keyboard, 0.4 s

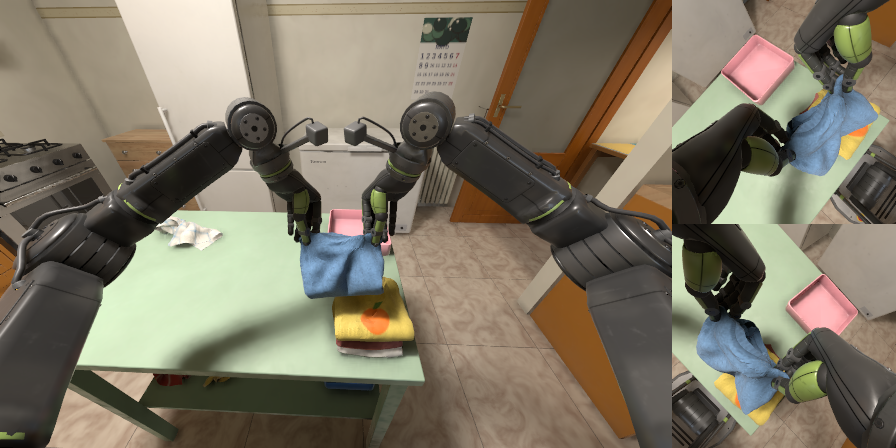R 72 281 345, -8 90 -44, -27 40 87, 2, tips 16 34 125, 22 52 126, 3 50 127, -12 47 122, -27 49 110. L -56 283 347, 6 89 -46, -42 -39 -82, 0, tips 17 -39 124, 22 -55 126, 2 -49 125, -13 -47 122, -28 -49 109. Base. Camera 1309, 0 58 81, 100 0 0

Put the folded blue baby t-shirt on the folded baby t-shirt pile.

R> a1 x2 L> a1 B -8 -45 0.1
